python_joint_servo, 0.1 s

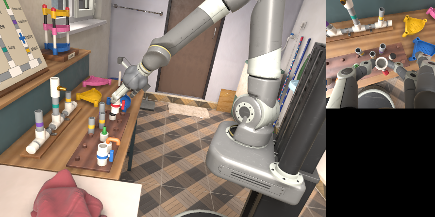R joints 32 7 34 132 -35 9 116, 593 7 150, 58 1 -82, 7 -100 4, 25, tips 0 -23 175, 30 100 174, 0 25 177, -30 100 174. Torso joints 646. Base. Camera 122 792 544, 29 -86 -42, -91 -38 15
arm.servo_j([0.560, 0.130, 0.601, 2.303, -0.619, 0.157, 2.019])
arm.gripper.move(0.025)
arm.move_thumb(0.000, -0.023, 0.175)
arm.move_index(0.030, 0.100, 0.174)
arm.move_middle(0.000, 0.025, 0.177)
arm.move_ring(-0.030, 0.100, 0.174)
torso.move(0.646)
base.move(0.000, 0.000, 0.000)

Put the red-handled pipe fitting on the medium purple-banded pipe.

arm.servo_j([0.468, 0.108, 0.600, 2.238, -0.663, 0.284, 2.102])
arm.gripper.move(0.011)
arm.move_thumb(0.000, 0.002, 0.164)
arm.move_index(0.030, 0.097, 0.176)
arm.move_middle(0.000, -0.015, 0.157)
arm.move_ring(-0.030, 0.097, 0.176)
